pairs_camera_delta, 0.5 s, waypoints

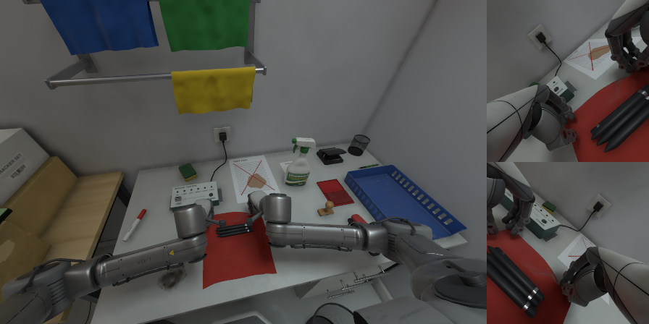R 46 208 726, -1 71 71, -34 -67 67, 0, tips 19 51 131, 25 60 135, 6 58 134, -11 55 132. L -137 232 702, -1 73 68, 6 68 -73, 19, tips 16 -35 134, 27 -71 137, 6 -70 137, -11 -70 132. Base. Head -11 43. Camera 1413, 0 -73 -68

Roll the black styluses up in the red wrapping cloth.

R: position x=+0 y=+0 z=+0 thumb thumb_x=+1 thumb_y=+18 thumb_z=-9 index index_x=-3 index_y=-14 index_z=-6 middle middle_x=+0 middle_y=-6 middle_z=-3 ring ring_x=+0 ring_y=+0 ring_z=+0 | L: position x=-1 y=+12 z=+12 rotation rx=+0.1 ry=+0.0 rz=+0.0 grip=+25 thumb thumb_x=-2 thumb_y=+15 thumb_z=+0 index index_x=-2 index_y=-10 index_z=-2 middle middle_x=+0 middle_y=-11 middle_z=-2 ring ring_x=+0 ring_y=-10 ring_z=-1 | base forward=+0 left=+0 turn_left=+0.0
